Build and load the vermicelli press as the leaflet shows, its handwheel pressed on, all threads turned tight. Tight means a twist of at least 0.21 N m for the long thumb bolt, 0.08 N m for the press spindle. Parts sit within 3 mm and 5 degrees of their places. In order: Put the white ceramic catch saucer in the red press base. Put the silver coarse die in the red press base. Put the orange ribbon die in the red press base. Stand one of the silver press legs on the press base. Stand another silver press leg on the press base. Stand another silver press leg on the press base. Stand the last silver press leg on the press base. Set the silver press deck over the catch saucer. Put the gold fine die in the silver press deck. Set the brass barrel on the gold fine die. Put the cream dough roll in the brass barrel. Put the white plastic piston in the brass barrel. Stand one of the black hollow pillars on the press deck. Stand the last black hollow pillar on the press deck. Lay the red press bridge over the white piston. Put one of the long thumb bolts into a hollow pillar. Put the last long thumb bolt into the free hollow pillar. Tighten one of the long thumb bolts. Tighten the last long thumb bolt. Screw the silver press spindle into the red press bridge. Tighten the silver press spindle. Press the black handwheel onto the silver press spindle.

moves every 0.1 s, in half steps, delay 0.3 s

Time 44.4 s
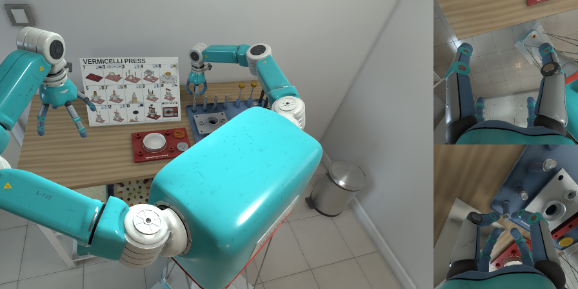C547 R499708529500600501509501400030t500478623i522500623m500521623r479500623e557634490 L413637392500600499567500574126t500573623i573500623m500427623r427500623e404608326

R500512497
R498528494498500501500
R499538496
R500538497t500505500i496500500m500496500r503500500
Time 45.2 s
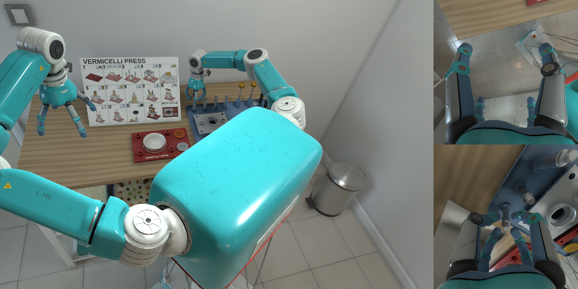C547 R499717528500600501509501400026t500480624i520500623m500520623r480500623e556638489 L413637392500600499567500574126t500573623i573500623m500427623r427500623e404608326

Rt500506500i495500500m500495500r504500500
Rt500506500i494500500m500495500r505500500
Rt500501499i494500499m500500499r505500500
Ri499500499m500500499r505500500
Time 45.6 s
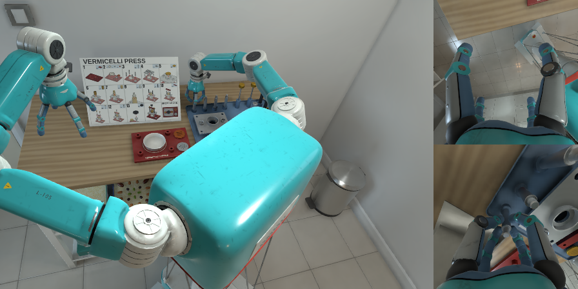C547 R499719528500600501509501400014t500487624i515500623m500515623r484500623e555640489 L413637392500600499567500574126t500573623i573500623m500427623r427500623e404608326

R502496499t500506497i494500497m500493497r504500498
R502480499t500511495i488500493m500486494r510500494
R498460494t500514494i483500491m500483492r514500492
R477444475t500511495i486500493m500486493r511500494
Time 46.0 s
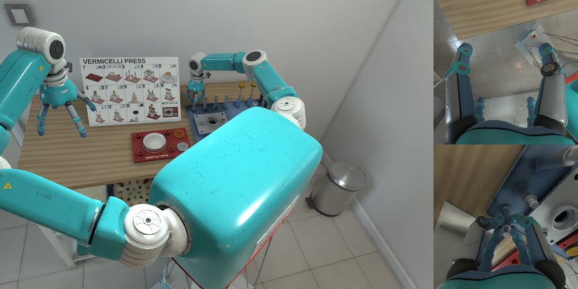C547 R499719528499600501509501400014t500488624i513500624m500515623r487500624e555640489 L413637392500600499567500574126t500573623i573500623m500427623r427500623e404608326

R453442455i486500493m500485493r512500494
R435452438t500512494i484500492m500483492r513500493
R426464430t500513493i483500490m500482490r515500491
R425474428i482500490m500481490r516500491
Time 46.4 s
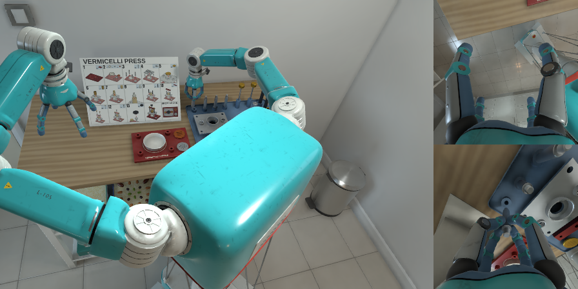C547 R495711525499600501509501400011t500490624i512500623m500514623r488500623e556636489 L414637392500600499567501574126t500573623i573500623m500427623r427500623e404608326

R421478426
R421482426
R423486425
R421490426
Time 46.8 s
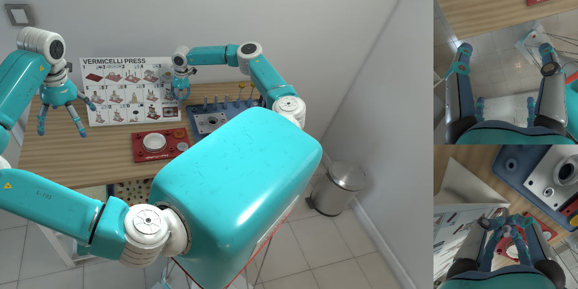C547 R479705510500600501509501400010t500490624i512500624m500514624r488500623e547632487 L413637392500600499567501574126t500573623i573500623m500427623r427500623e404608326

R421492426
R420494425
R423498425
R424504427
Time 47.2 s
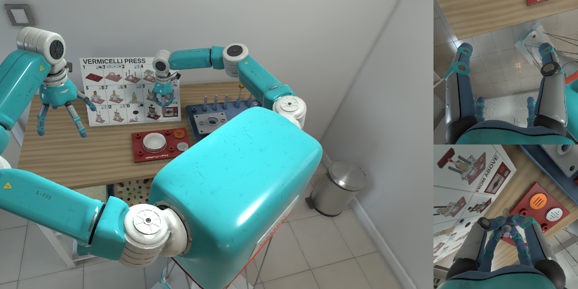C547 R462703495500600501509501400010t500490624i512500624m500514624r488500623e534632481 L413637392500600499567501574126t500573623i573500623m500427623r427500623e404608326

R428510432
R444518444
R463524463501500502500
R483522483
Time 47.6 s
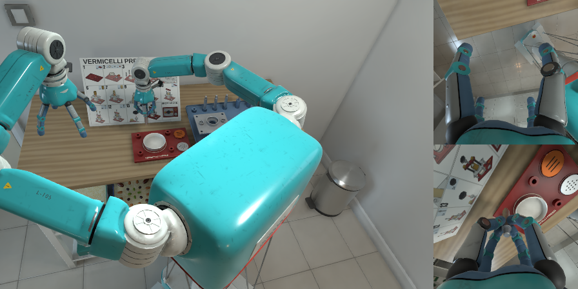C547 R445704479500600500509500400010t500490624i512500624m500514624r488500623e518635470 L413637392500600499567501574126t500573623i573500623m500427623r427500623e404608326

R495514494
hold
R502498499
hold
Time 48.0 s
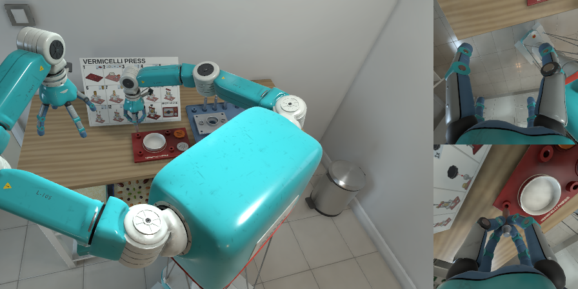C547 R438709472500600501509501400010t500490624i512500624m500514624r488500623e509640459 L413637392500600499567501574126t500573623i573500623m500427623r427500623e404608326

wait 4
R504504499
R507514500
R506518498
R503516498
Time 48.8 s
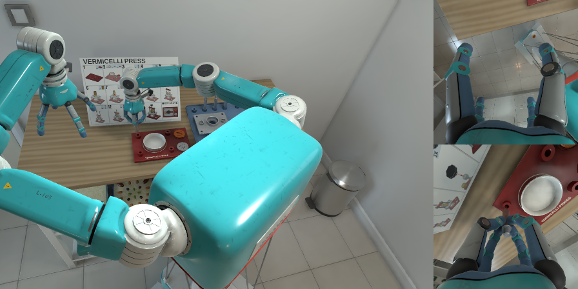C547 R438709472499600501509501400010t500490624i512500624m500514624r488500623e508640459 L413637392500600499567500574126t500573623i573500623m500427623r427500623e404608326

R500516500
R498514501
R499508498
hold
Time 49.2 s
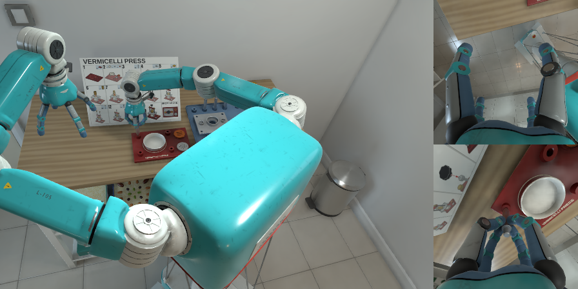C547 R439713472499600501509501400010t500490624i512500624m500514624r488500623e509643459 L413637392500600499567501574126t500573623i573500623m500427623r427500623e404608326

hold
hold
R502498499t500507497i491501496m500490496r508501496
Rt500501500i499500500m500499500r501500500
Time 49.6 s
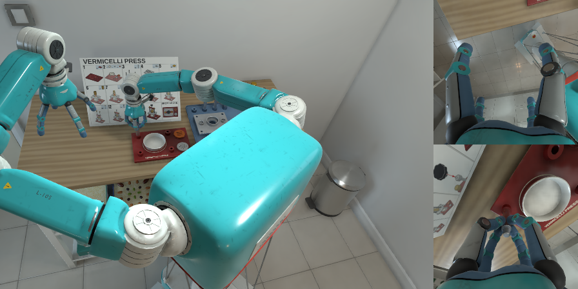C547 R438716472499600501509501400010t500490624i512500624m500514624r488500623e508645458 L413637392500600499567500574126t500573623i573500623m500427623r427500623e404608326

Rt500498500i501500500m500501500r499500500
R502496499t500497500i503500500m500503500r497500500
R502476499t500496499i504500499m500504499r496500499
R505450504t500491499i508500499m500508499r492500499
R522432516m500506499r492500500
